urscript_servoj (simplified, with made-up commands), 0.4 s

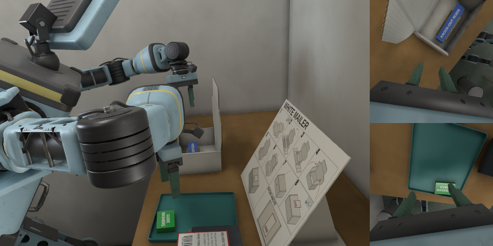R joints 139 57 -106 132 95 -83 69, 397 -232 85, 0 -1 -100, 7 -100 1, 81. L joints 119 41 -71 88 95 -96 -38, 576 212 152, 1 -22 -97, -100 -8 1, 40. Torso joints 319. Base. Camera 271 -930 497, 24 91 -33, 96 -28 -9
right: servoj([2.4216, 0.9889, -1.8427, 2.2953, 1.6527, -1.4499, 1.2083])
right: rq_move(67)
left: servoj([2.0743, 0.7205, -1.2432, 1.5409, 1.6595, -1.6802, -0.6604])
left: rq_move(163)
set_torso([0.319])
set_base([0.000, 0.000, 0.0000])

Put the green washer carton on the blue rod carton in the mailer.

right: servoj([2.4531, 1.1743, -1.9186, 2.4125, 1.6032, -1.4518, 1.4380])
left: servoj([2.0816, 0.7196, -1.2409, 1.5395, 1.6622, -1.6860, -0.6595])
left: rq_move(164)
set_torso([0.316])
